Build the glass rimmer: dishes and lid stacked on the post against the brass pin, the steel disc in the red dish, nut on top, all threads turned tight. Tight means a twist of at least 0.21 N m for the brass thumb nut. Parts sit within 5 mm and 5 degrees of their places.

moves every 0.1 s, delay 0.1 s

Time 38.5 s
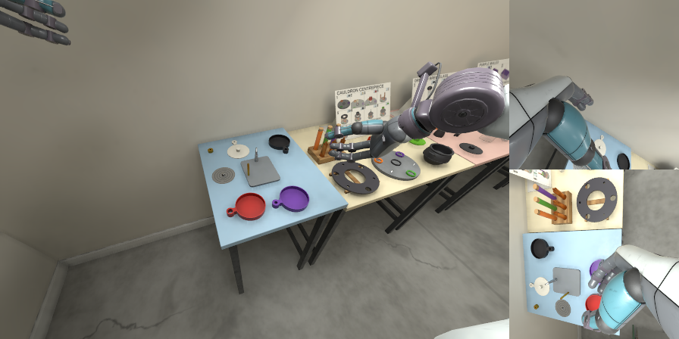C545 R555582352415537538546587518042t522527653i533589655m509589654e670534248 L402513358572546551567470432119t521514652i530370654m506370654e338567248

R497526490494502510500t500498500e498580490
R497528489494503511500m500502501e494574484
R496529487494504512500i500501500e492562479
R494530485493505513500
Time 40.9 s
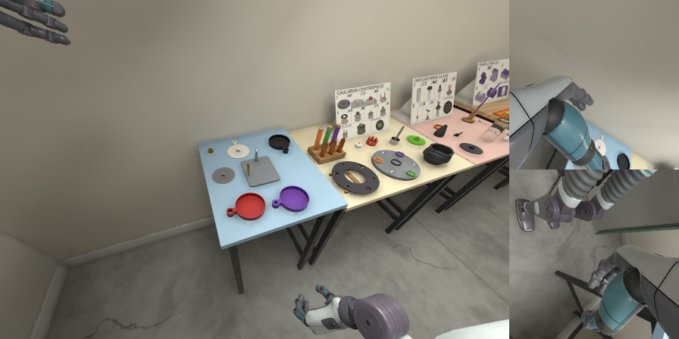C545 R542685285497578563415531457042t522526653i534589655m509589654e590640158 L403513357572546551567470432119t521514652i530370654m506370654e338567248

R475461543487515518500e490538562
R482455548491514518500e502529562
R489453547494512517500e505523559
R495450547497511516500e494521555
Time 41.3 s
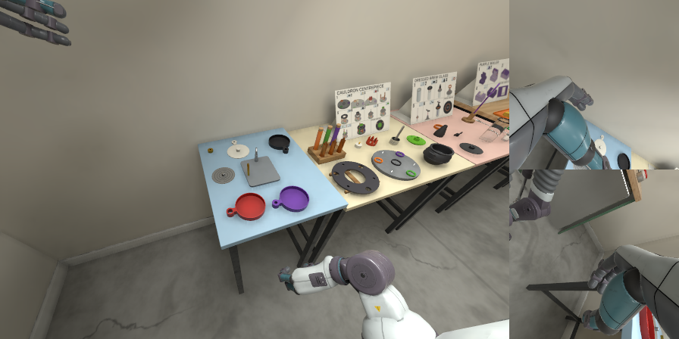C545 R534669300490585552404505472042t522526653i534589655m509589654e588651177 L403513358572546551567470432119t521514652i530370654m506370654e338567248

R499450545498511515500
R503448544499511514500
R507445542499511514500
R512444539498511514500
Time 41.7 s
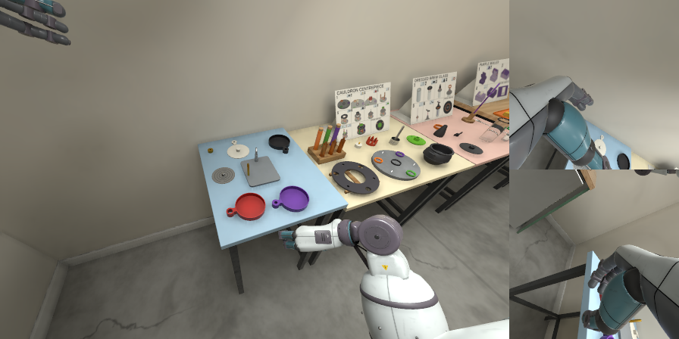C545 R533648319480584551402483490042t522526653i534589655m509589654e584659200 L403513358572546551567470432119t521514652i530370654m506370654e338567248

R517444535497512514500
R522444532495513513500
R528452522489513512500e504498549
R533466510482513511500
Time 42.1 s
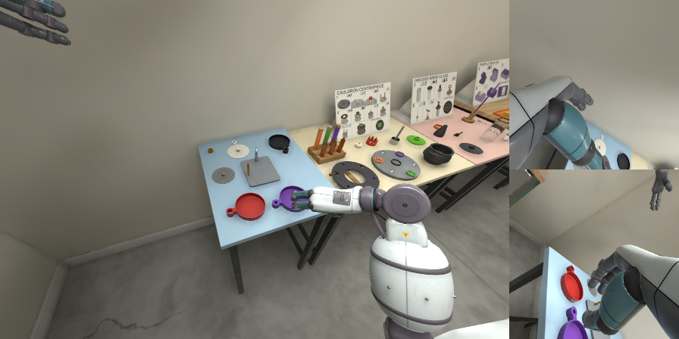C545 R541624333472583548408463510042t522526653i534589655m509589654e582661223 L403513358572546551567470432119t521514652i530370654m506370654e338567248

R529490495477511507500e524492516
R521514482475507502500e541488491
R513523478479504499500e535490482
R507519482486502498500
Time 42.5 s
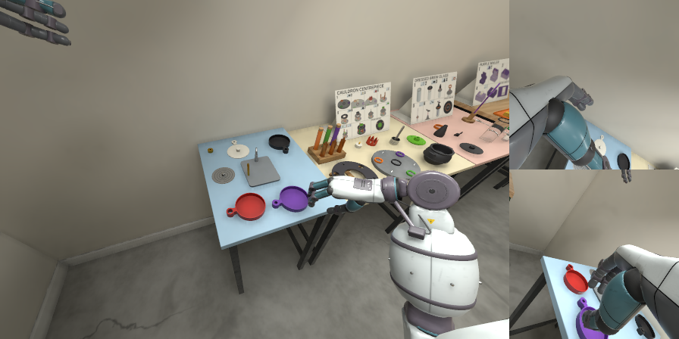C545 R552625326470594518414465537042t522526653i534589655m509589654e595657228 L403513357572546551567470432119t521514652i530370654m506370654e338567248

R503511490492501498500
R500504498497500499500
hold
hold
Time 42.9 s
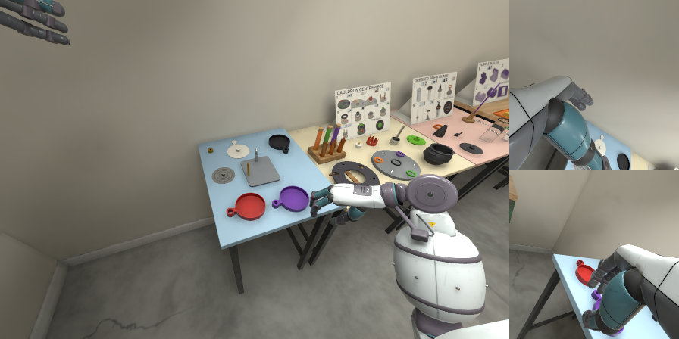C545 R553628324472595512414469540042t522526653i534589655m509589654e597656226 L403513357572546551567470432119t521514652i530370654m506370654e338567248

hold
B502502500
B506507500
B511514501
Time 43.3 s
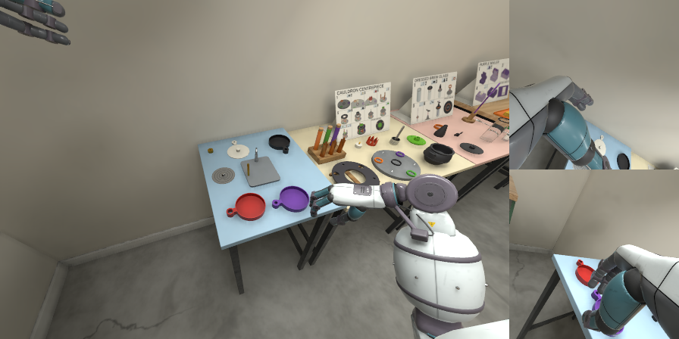C545 R552628324472595512414469540042t522526653i534589655m509589654e597656227 L403513357572546551567470432119t521514652i530370654m506370654e338567249

B516521502
L495503503499500499500 B521526502
B524530502
B527533502
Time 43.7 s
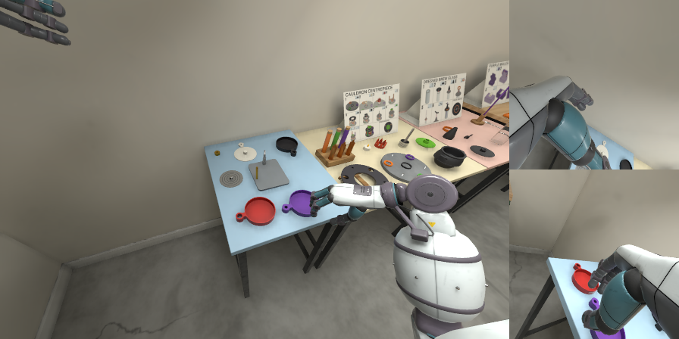C545 R552628324472595512414469540042t522526653i534589655m509589654e599656225 L403513357572546551567469433119t521514652i530370654m506370654e340567248

B528534502
R500500500 B527534502
B526532502
B525530502
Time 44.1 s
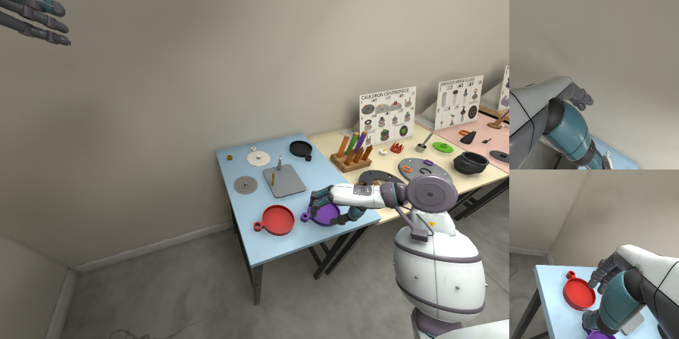C545 R553628324472595512414469540042t522526653i534589655m509589654e599656225 L403513357573546551567469433119t521514652i530370654m506370654e340567247

B522526502
B517522501
B512516501
B507509500
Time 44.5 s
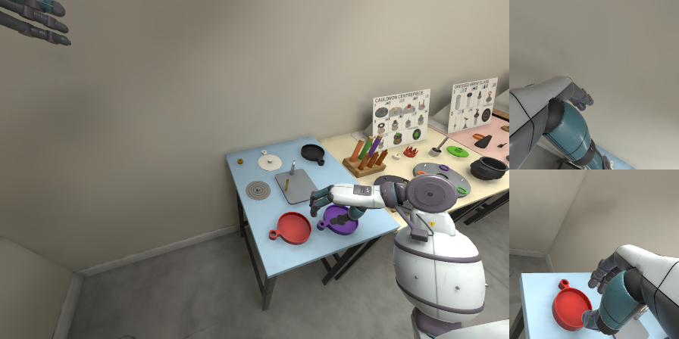C545 R553628323472595511413470540042t522526653i534589655m509589654e599656225 L403513357573546551567469433119t521514652i530370654m506370654e340567247

hold
hold
hold
hold
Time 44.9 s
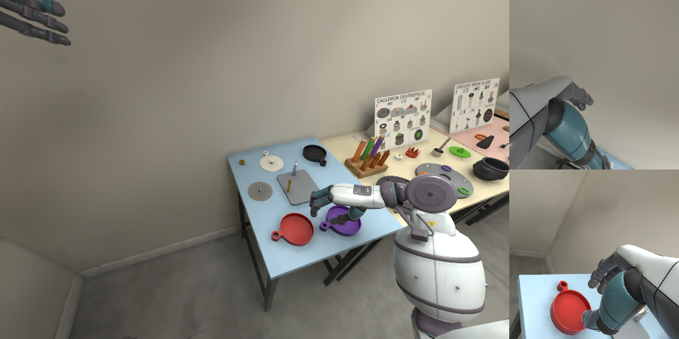C545 R552628324472595512414469540042t522526653i534589655m509589654e596656227 L403513357573546551567469432119t521514652i530370654m506370654e337567249

hold
hold
hold
L501499499
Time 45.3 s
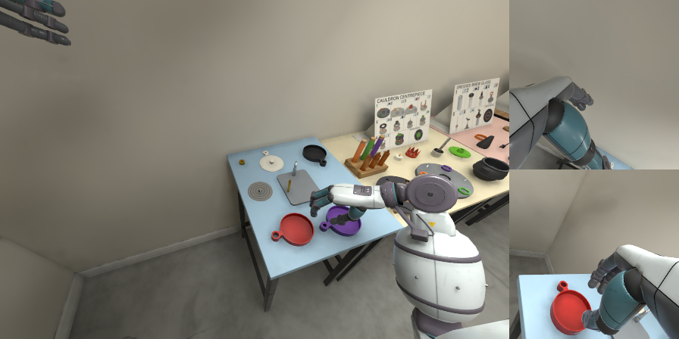C545 R553628324472595512413470540042t522526653i534589655m509589654e597656226 L403513357573546551567469433119t521514652i530370654m506370654e338567248

hold
hold
R496501499501496499500e514494498
R491501498502492499500e526489498
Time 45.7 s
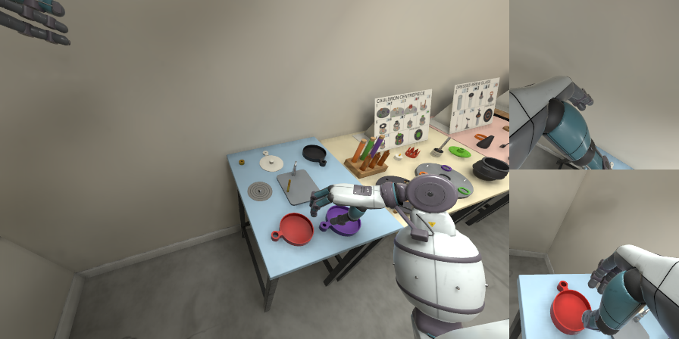C545 R552628324472595512413469539042t522526653i534589655m509589654e597656226 L403513357573546551567469433119t521514652i530370654m506370654e338567248

R488502496504486499500e523490504
R487504495505481498500e513494511
R486504496506478497500e517491516
R485504496507475497500e530482518
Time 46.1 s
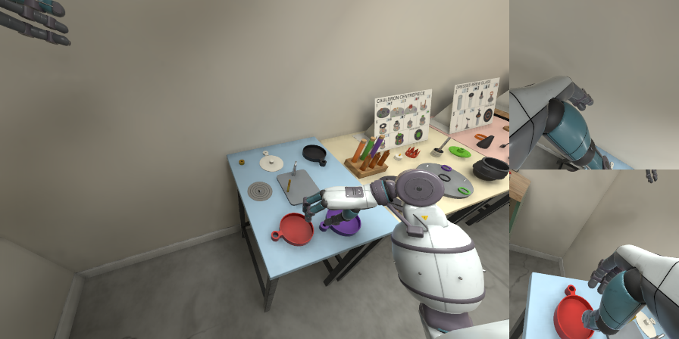C545 R546629322472595512405471511042t522526653i534589655m509589654e608651230 L403513357573546551567469432119t521514652i530370654m506370654e338567248

R487506496507474497500e528482520
R489507496507474498500e527481522
R489508496506475498500e528478524
R490508497506475497500e529475527
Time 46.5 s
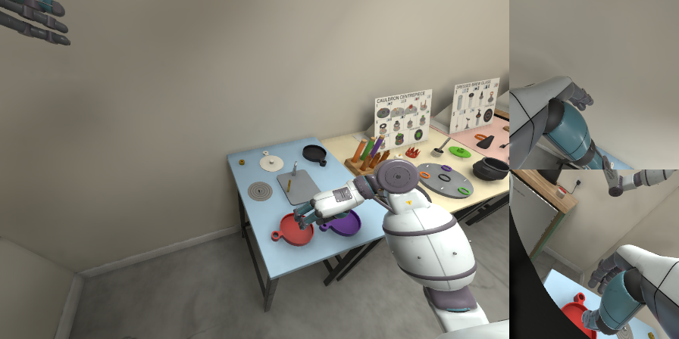C545 R541632320472595512406476476042t522526653i534589655m509589654e617644237 L403513357573546551567469433119t521514652i530370654m506370654e338567248

R491508498507474497500e524474529
R492510497507474497500e521474529
R492511498506475497500e517476529
R493512498506475497500e514477530
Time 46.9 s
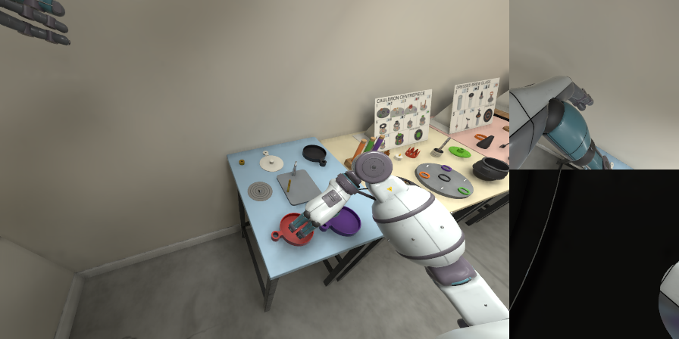C545 R537636319473596512422485440042t522526653i534589655m509589654e628634249 L403513357572546551567469433119t521514652i530370654m506370654e338567248

R493512498507475498500e514474531
R494514498507475498500e512474530
R495515499506477497500e506480527
R496516499505480497500e503483523
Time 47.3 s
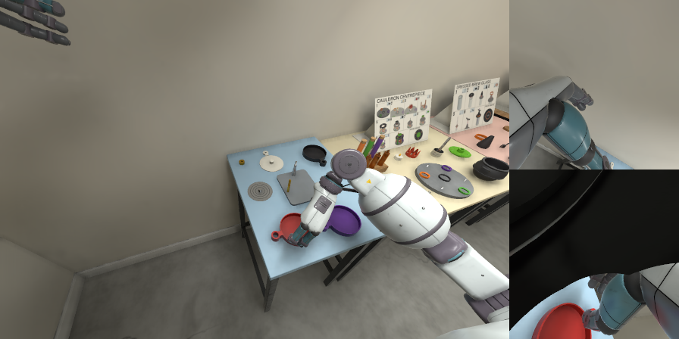C545 R534642318472595512450496414042t522526653i534589655m509589654e634623262 L403513357573546551567469433119t521514652i530370654m506370654e338567248

R497516498503486498500e501491513
R497514498502493499500
R498509499
hold
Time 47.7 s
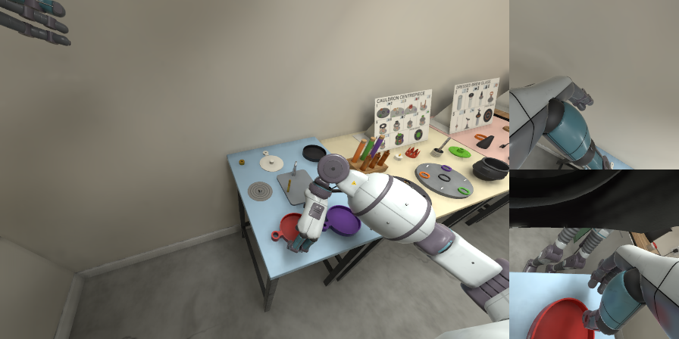C545 R532649317473596511466501406042t522526653i534589655m509589654e634619268 L403513357573546551567469433119t521514652i530370654m506370654e338567248

R500500500
hold
R499501500t500501500i500498500m500498500
R498506499500500501500t500505500i500495500m500495500
R498513498t500508500i500492500m500492500
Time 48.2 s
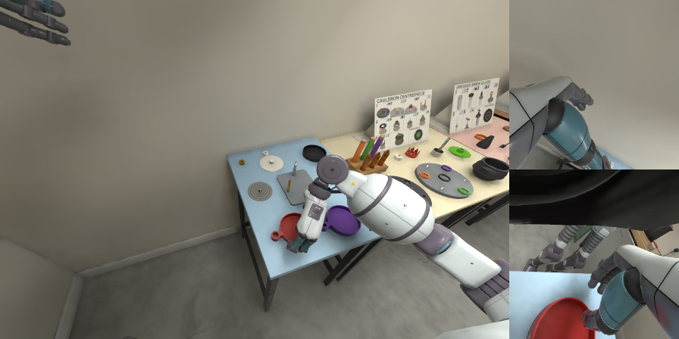C545 R532650317473596511465501406041t522527653i534588655m509588654e634619268 L403513357573546551567469432119t521514652i530370654m506370654e338567248

R498517498t500510500i500495500m500495500
R498517499t500503500i500495500m500495500
R499516500t500502500i500496500m500496500
R500514500t500498500i500499500m501500500
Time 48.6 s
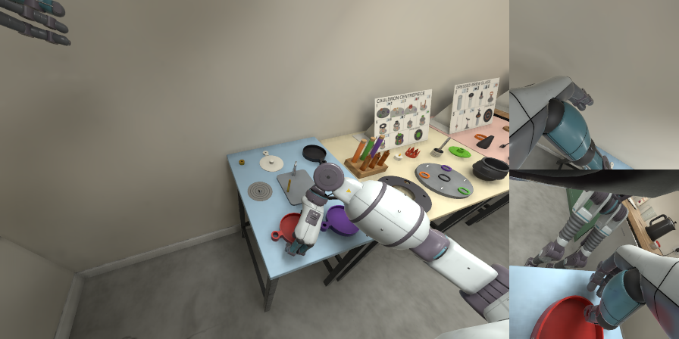C545 R531658317472595511466501406024t522535653i534580655m509580655e633622266 L403513357573546551567469433119t521514652i530370654m506370654e338567248

R500508500t500507499i499497499m500497499
Rt499500500i500499500m500499500
Rt500499500i500501500m499500500
Rt501507498i500496499m500496498
Rt500500501i500499500m500499500
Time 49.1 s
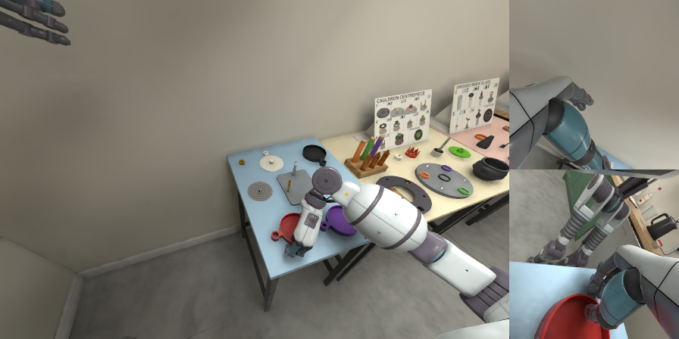C545 R531660317472595511465501406022t521536653i534579654m509578654e633622265 L403513357573546551567469432119t521514652i530370654m506370654e338567248

Rt500502501i500497501m500497501
R500501500t499500501i500498501m500498501
R500501500500500501500t500504500i500495500m500496500
Rt500505500i500494500m500495500
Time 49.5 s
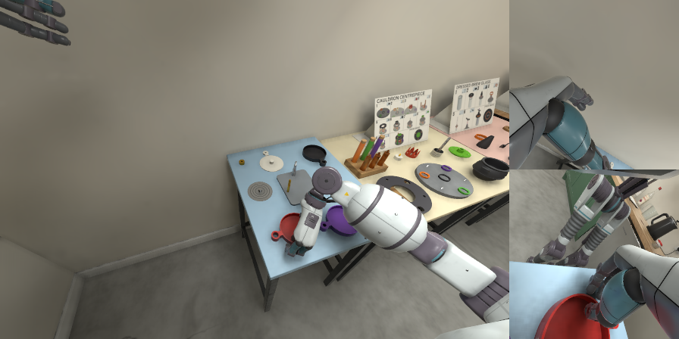C545 R531660317472595511465501406016t522539653i534575655m509575654e633622265 L403513357573546551567469432119t521514652i530370654m506370654e338567248

Ri500494500m500496500
Rt500504500i500494500m500495500
Rt500504500i500494500m500495500
Rt500505500m500495500
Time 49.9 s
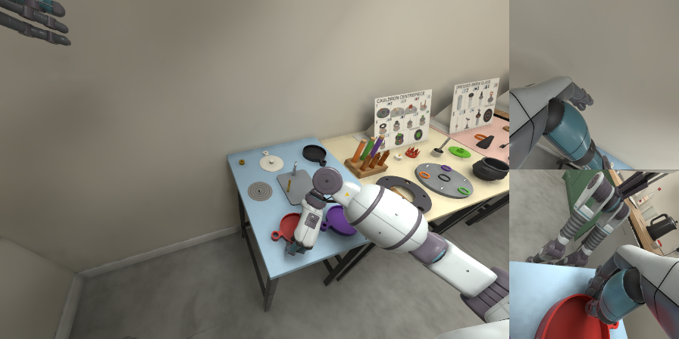C545 R531660317471595511465501406004t521544653i534568655m509570654e633622265 L403513357573546551567469432119t521514652i530370654m506370654e338567248

Rt500501500i500498499m500499500
Rt501511496i498494497m500496497
Rt502521492i497489495m499492495
hold
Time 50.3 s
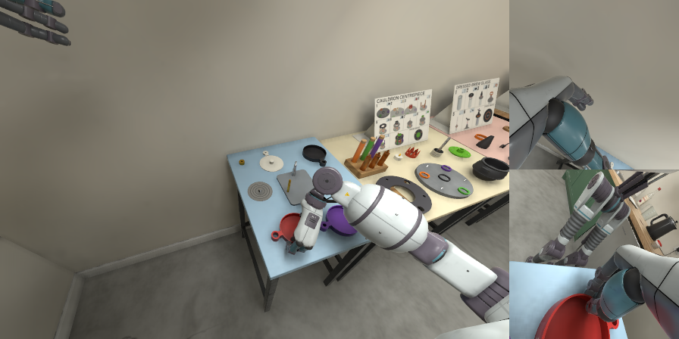C545 R531660317471595511465501406000t521547653i534565655m509566654e633622265 L403513357573546551567469432119t521514652i530370654m506370654e338567248

hold
R500498500
R501491500
R500481502501501500500
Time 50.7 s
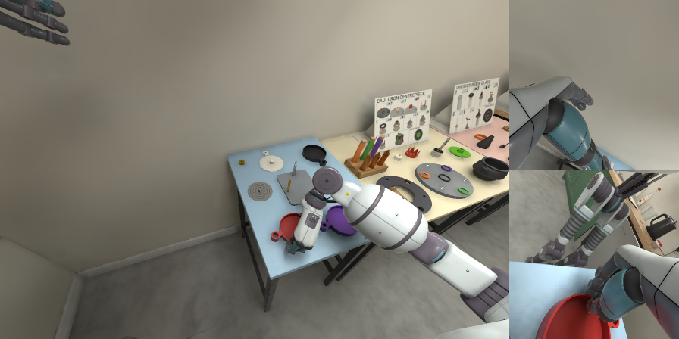C545 R531659317471595511465501406000t521548653i533565655m508566653e633622265 L403513357573546551567469433119t521514652i530370654m506370654e338567248

R498468507501506500500
R496459511500512500500t503520493i497488496m500492496
R494459516499520500500t503523491i497487495m499490495
R492464521499525500500t504526489i497486494m499489494e500498505
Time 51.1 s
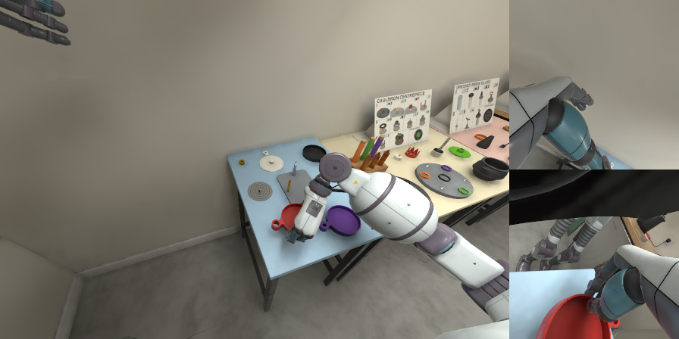C545 R530644321474595516453502412000t521548653i533565655m509565653e634619268 L403513357573546551567469432119t521514652i530370654m506370654e338567248

R493472526500527501500t504527488e498501503
R494478531501528501500
R497484535501528501500i496486494
R498489538501528501500
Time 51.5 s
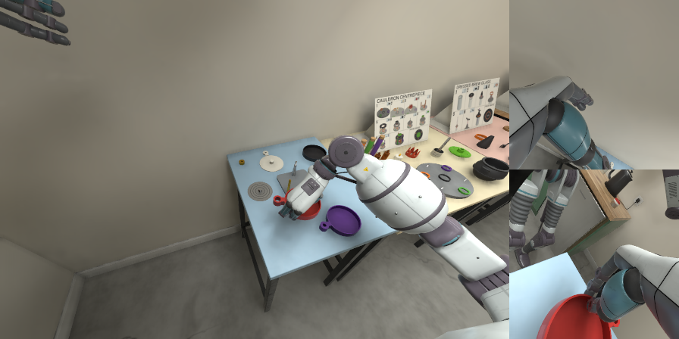C545 R528633333482595524422501438000t521548652i534564655m509565653e634618271 L403513357573546551567469432119t521514652i530370654m506370654e338567248

R500495540501528501500
R501498541501528501500
R503500542501528500500
R505500544501528500500
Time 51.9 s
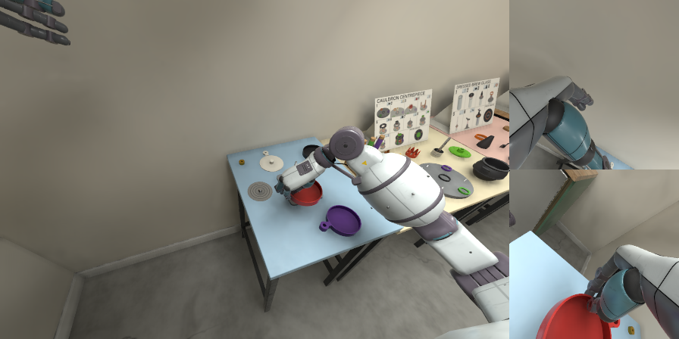C545 R528630353494596529402500481000t521548652i533565655m509565653e630619274 L403513357573546551567469433119t521514652i530370654m506370654e338567248

R507500547501528500500
R509501549501528500500
R511501549502526500500
R512501546502522500500
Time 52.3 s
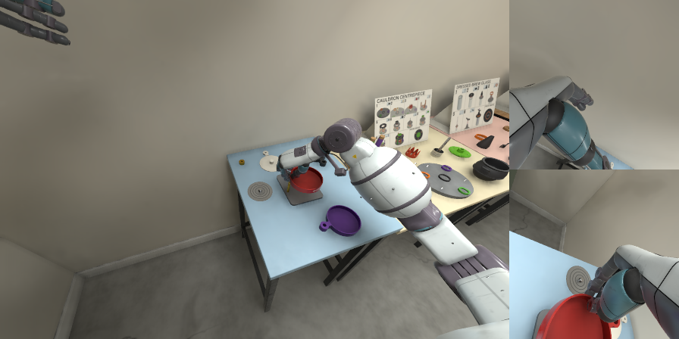C545 R532630371504596528401499517000t521548652i533565655m509565653e626621278 L403513357572546551567469433119t521514652i530370654m506370654e338567248

R510500536502514499500
R507500525502507499500
R504500512
R502501503
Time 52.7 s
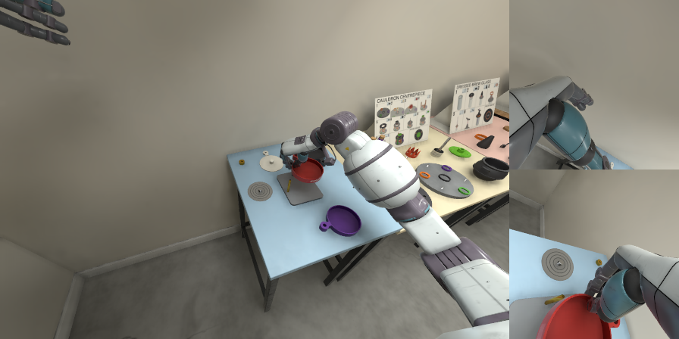C545 R536630385509596527406499534000t521548652i533565655m509565653e621622283 L403513357573546551567469433119t521514652i530370654m506370654e338567248

hold
hold
R500502501499501500500
R501505501497501500500
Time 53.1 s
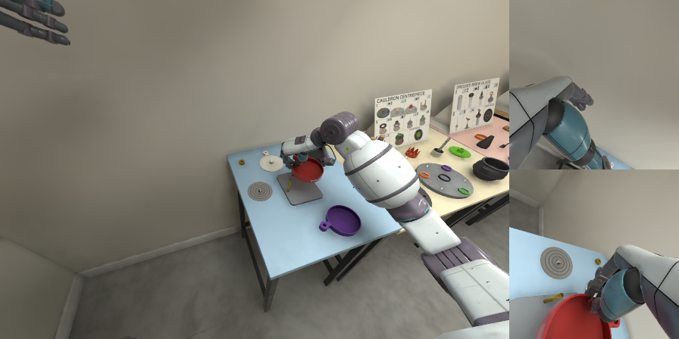C545 R536630385509595528406499535000t521548652i533565655m509565653e621622283 L403513357573546551567469432119t521514652i530370654m506370654e338567248

R502509501496501501500
R502513502496501501500
R501519501
R500522500
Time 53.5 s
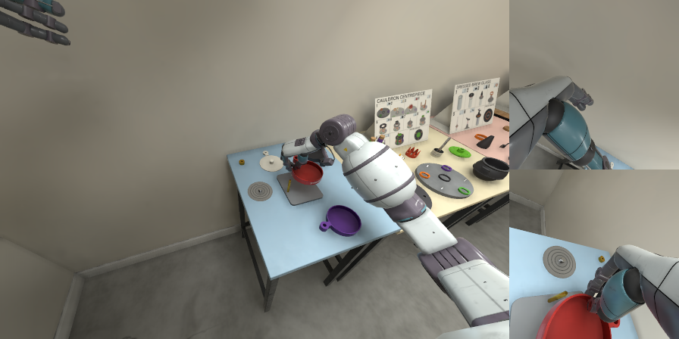C545 R536635386509597523407500536000t521548652i533565655m509565653e620623283 L403513357573546551567469433119t521514652i530370654m506370654e338567248

R500524500
R500523500
R500521499
R500517500
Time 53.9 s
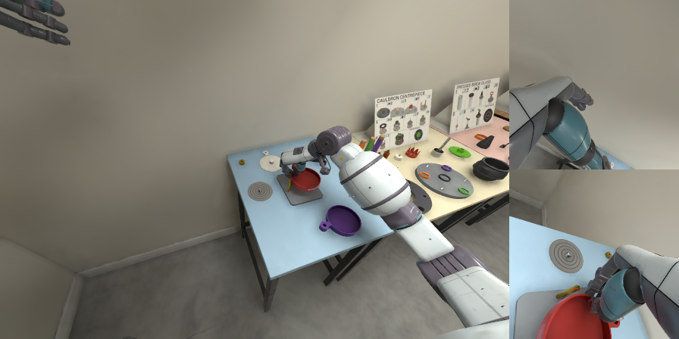C545 R536646386509597522407500536000t521548652i533565655m509565653e619626280 L403513357573546551567469433119t521514652i530370654m506370654e338567248

R500510500
hold
hold
hold
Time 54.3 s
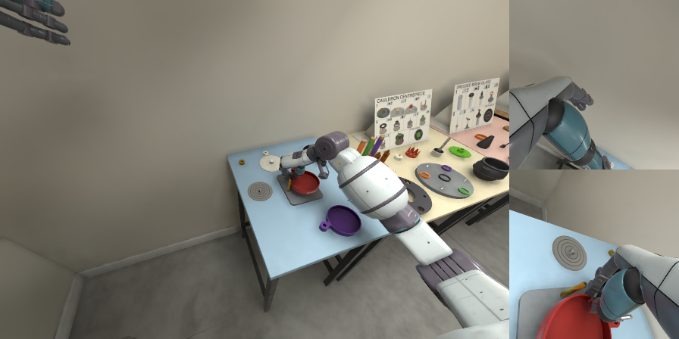C545 R536649386509597523407500536000t521548652i533565655m509565653e619627278 L403513357573546551567469432119t521514652i530370654m506370654e338567248

hold
R500501500
R499503500
R499506500499501500500
R500507500
R500508500500500499500
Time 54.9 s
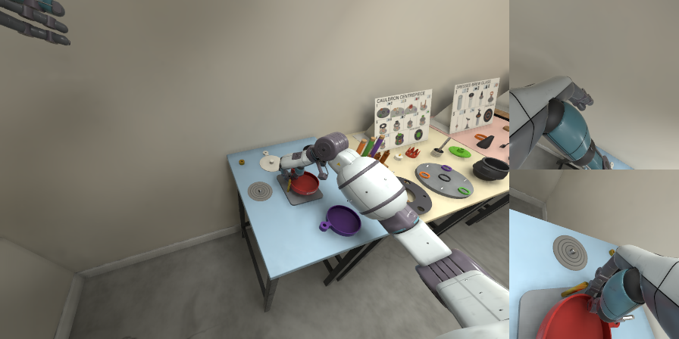C545 R536651386509597522407500537000t521548652i533565655m509565653e618628278 L403513357573546551567469433119t521514652i530370654m506370654e338567248

R500509500
R500509500500500500500
R500508500
R499506500501502500500
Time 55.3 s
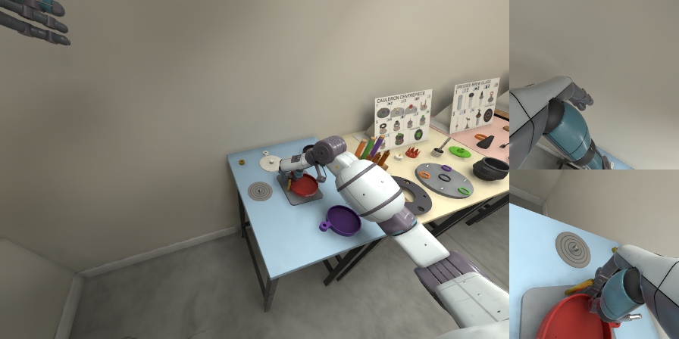C545 R536654386509597522407501537000t521548652i533565655m509565653e618629277 L403513357573546551567469433119t521514652i530370654m506370654e338567248

R498504500502503499500t503526489m499490495
R498503500502503499500
R498502500502503499500
hold
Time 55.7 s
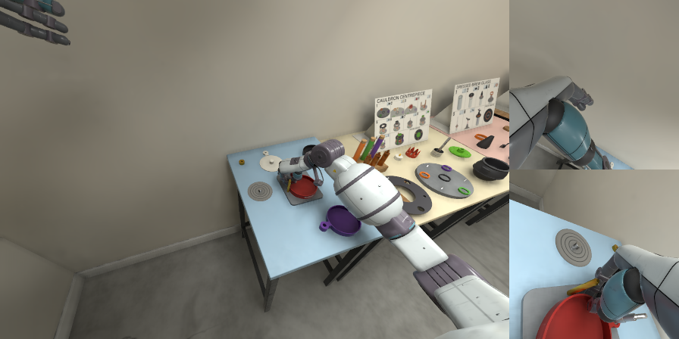C545 R536657386511596524409500540000t521548652i533565655m509565653e617631275 L403513357573546551567469432119t521514652i530370654m506370654e338567248

hold
R500500500t503520492i498489495m499492496
R500499500t501507498i499496499m500497499
Rt500499500i500501500m500501500
hold
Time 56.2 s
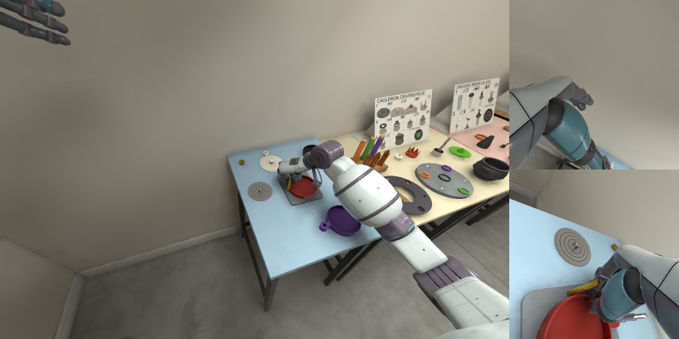C545 R536657386512596525409500541000t521547653i533565655m509566654e617631275 L403513357573546551567469433119t521514652i530370654m506370654e338567248

Ri500501500m500501500
R500498500t500500499i500501500m500501500
R500491500t500498500i499503500m500503500
R500481500t500493500i499509500m500507500
R500468500t500490500i500512499m500510500
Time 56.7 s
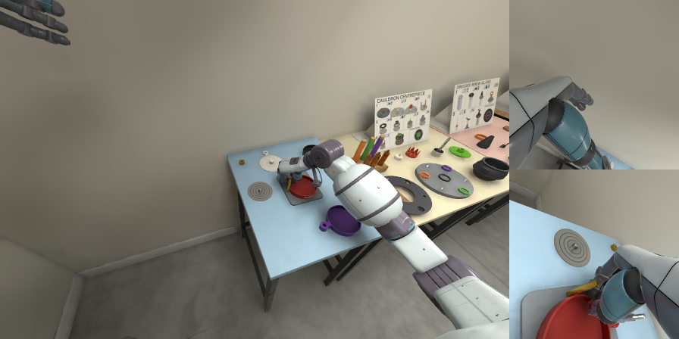C545 R535655386512596525409500541002t521545653i533567655m509568654e617630275 L403513357573546551567469433119t521514652i530370654m506370654e338567248

R498460500i501510500m500510501
R492457499
R485461497
R483471496t501500501
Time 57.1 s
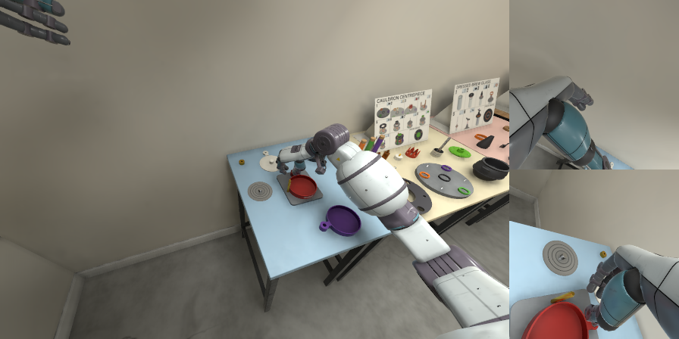C545 R534639386512596525409500541023t521536652i534579655m509579654e617626281 L403513357573546551567469432119t521514652i530370654m506370654e338567248

R485483496
R491492498
hold
hold
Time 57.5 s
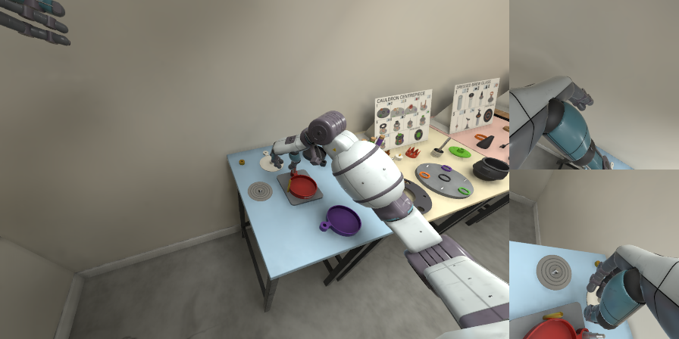C545 R528630384512596525409501541024t522536653i534580655m509580655e614625286 L403513357573546551567469433119t521514652i530370654m506370654e338567248

R501500500
Ri500501500
Rt500495501i500508502m499496497
Rt499480502i497524503m498482483
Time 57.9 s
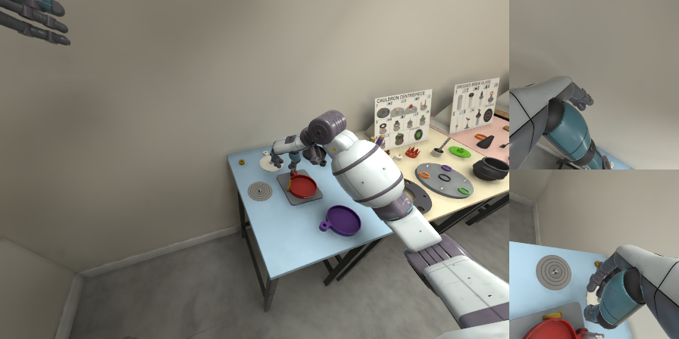C545 R528630384512596525409501541024t522536653i534581655m509580654e614625286 L403513357573546551567469432119t521514652i530370654m506370654e338567248

Rt500468502i493537501m498475462
Rt500459497i491534497m500484453
Rt500470496i491524494m501494460
Rm501500480
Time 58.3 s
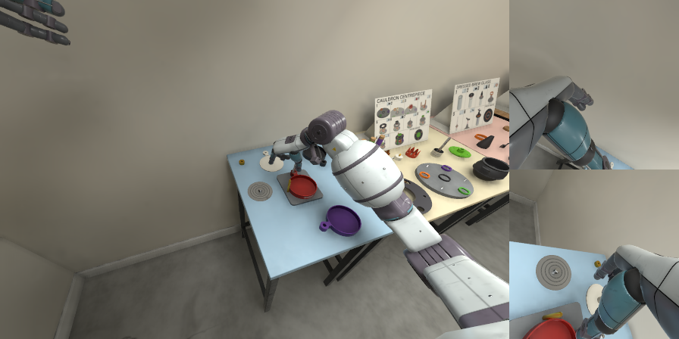C545 R528630384512596525409501541070t521497654i526620656m508555607e614625286 L403513357573546551567469432119t521514652i530370654m506370654e338567248

Rm501499491
hold
Rt501499500
hold
R499500500t500506501i499498500
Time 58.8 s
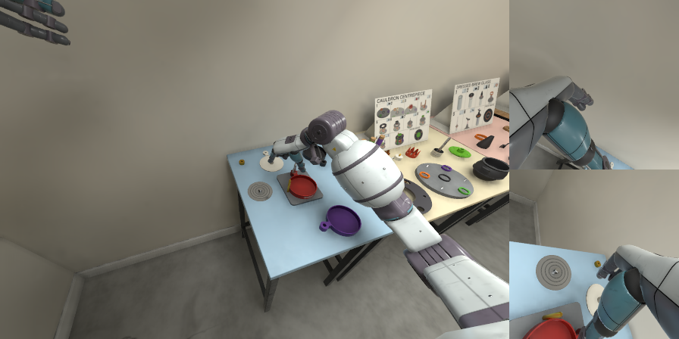C545 R528630384512596525409501541082t521486652i522624655m509554593e614625286 L403513357573546551567469432119t521514652i530370654m506370654e338567248

R492500498501498500500t500510501i500495500
R484501495502494500500t500513501i500493499
R473503492504488500500t500511501i500495499
R466506491505483500500i500496498
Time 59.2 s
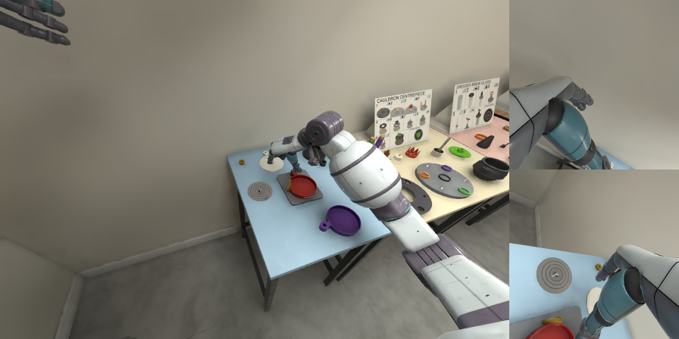C545 R525630383511596526407500538069t522496654i522616657m509554593e612626287 L403513357573546551567469433119t521514652i530370654m506370654e338567248

R464514490506479500500t500504498i500495499
R468523490507477500500t500506499i500492499
R476532492507478500500t500509500i500491500
R483536494505481501500t500510500i500490500
